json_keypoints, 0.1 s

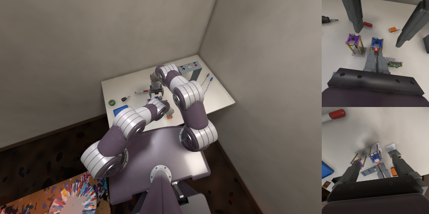R 518 -103 125, -3 1 -100, -10 -99 0, 94. L 471 -110 86, 77 17 -61, 15 -98 -9, 10. Camera 4 -17 939, 43 -11 -90, -24 -97 0
{"right": {"points": [521.7, -103.9, 245.3, 523.6, -46.7, 125.5, 511.7, -159.7, 125.3]}, "left": {"points": [378.4, -130.5, 158.8, 473.7, -124.4, 84.6, 469.1, -94.8, 87.2]}}

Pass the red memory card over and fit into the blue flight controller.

{"right": {"points": [521.6, -103.9, 245.4, 523.7, -46.6, 125.5, 511.5, -159.9, 125.3]}, "left": {"points": [380.5, -130.6, 158.8, 475.6, -123.0, 84.7, 471.5, -96.4, 87.1]}}
